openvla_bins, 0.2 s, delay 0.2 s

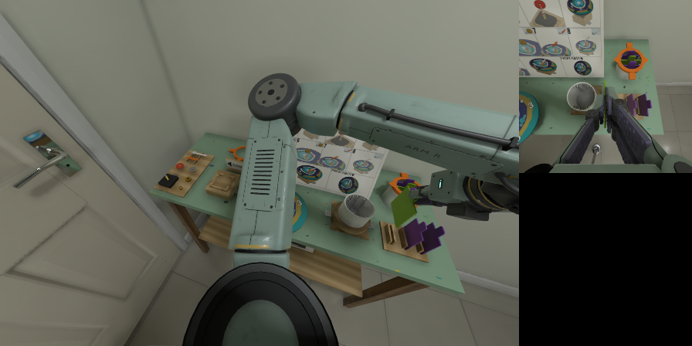R 373 51 404, 18 19 97, 95 23 -22, 2. Base. Camera 560, 0 -68 -74

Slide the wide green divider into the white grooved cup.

111 125 131 128 128 128 0 128 128 128
